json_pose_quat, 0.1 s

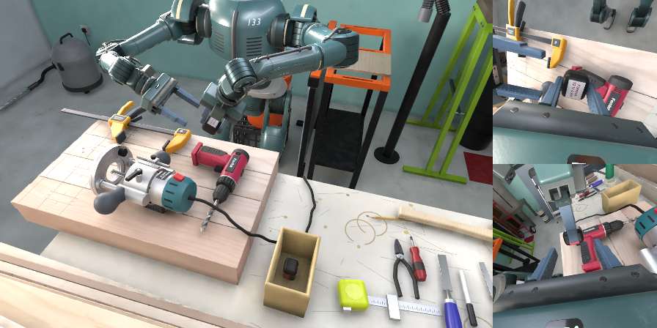R 509 -11 262, 0 88 -47, 99 -7 -12, 70. L 509 56 238, -13 -46 -88, -2 89 -46, 44. Camera 1180 374 803, -68 -22 -70, -30 95 -1
{"right": {"position": [0.509, -0.011, 0.262], "rotation": [0.388, -0.649, -0.561, -0.338], "gripper": 0.070}, "left": {"position": [0.509, 0.056, 0.238], "rotation": [0.067, -0.008, -0.969, 0.239], "gripper": 0.044}}

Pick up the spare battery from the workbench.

{"right": {"position": [0.508, -0.011, 0.262]}, "left": {"position": [0.509, 0.040, 0.238], "rotation": [0.069, -0.008, -0.966, 0.248], "gripper": 0.034}}
